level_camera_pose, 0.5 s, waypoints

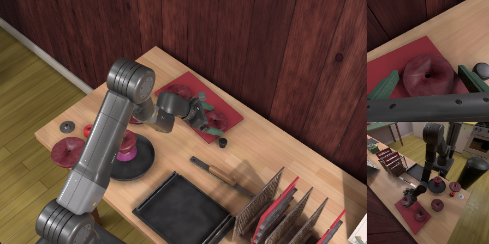R 118 1391 1088, 74 64 19, 25 0 -97, 110. Base. Camera 1420, 0 79 61, 100 0 0
R529848522574564519525500403110 B500500500

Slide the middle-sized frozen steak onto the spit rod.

R529848522574565519525501403081
